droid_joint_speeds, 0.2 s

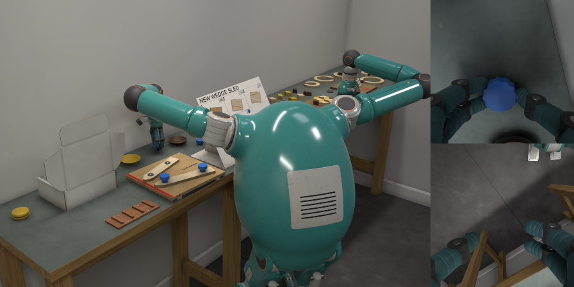R joints 137 119 -100 127 111 -98 -54, 318 -398 168, 0 0 -100, 0 100 0, 49, tips 0 -34 146, 12 32 147, -12 32 147. L joints 107 76 -97 83 -75 75 35, 551 368 26, -1 0 -100, 99 15 -1, 28, tips 0 22 145, 12 -24 147, -12 -23 146. Torso joints 437. Base. Camera -1369 654 865, 88 -25 -40, -28 -96 0

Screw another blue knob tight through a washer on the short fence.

[0.00, 0.00, 0.00, 0.00, 0.00, 0.00, 0.00, 0.61, 0.000, 0.000, 0.000, 0.000, 0.000, 0.000, 0.000, 0.000, 0.000, 0.00, 0.00, 0.00, 0.00, 0.00, 0.00, 0.00, 0.90, 0.000, 0.005, 0.005, 0.000, 0.000, 0.000, 0.000, 0.000, 0.000, 0.000, 0.000, 0.000, 0.00]
